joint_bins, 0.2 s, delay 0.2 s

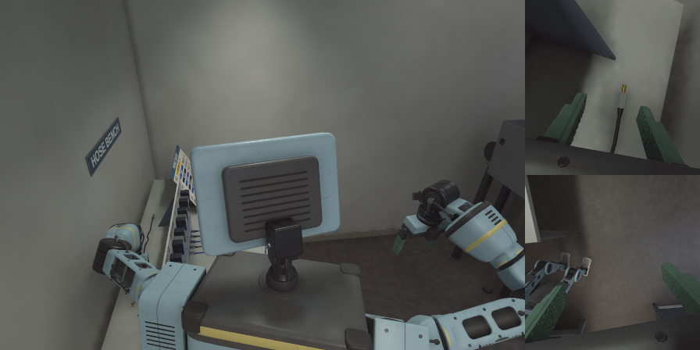R joints 141 73 -99 115 -69 103 -161, 356 -364 429, 14 7 -99, 44 -90 0, 110. L joints 89 66 -114 50 -69 92 4, 325 619 71, -47 -20 -86, -40 92 1, 59. Torso joints 507. Base. Camera -457 -48 1085, 86 16 -49, 19 -98 1

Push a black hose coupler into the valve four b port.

128 128 128 128 128 128 128 255 123 128 128 129 130 123 129 138 128 128 128 128
